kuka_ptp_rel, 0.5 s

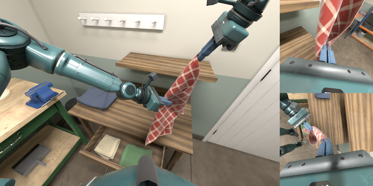R joints 128 51 -102 97 -64 79 -33, 492 -193 1301, 30 32 -90, 95 -21 24, 2. L joints 112 18 -128 108 153 9 -46, 453 -105 1105, 27 -83 -49, -95 -31 1, 2. Torso joints 502. Base. Head 3 40. Camera 114 4 1439, 76 4 -64, 5 -100 0

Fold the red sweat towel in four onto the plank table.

R: PTP_REL {A1 -0.19, A2 5.30, A3 1.16, A4 6.16, A5 -0.16, A6 -4.57, A7 1.77}
R: GRIP(0.0)
L: PTP_REL {A1 3.44, A2 7.54, A3 5.32, A4 -3.99, A5 -11.48, A6 -25.61, A7 5.90}
L: GRIP(0.2)
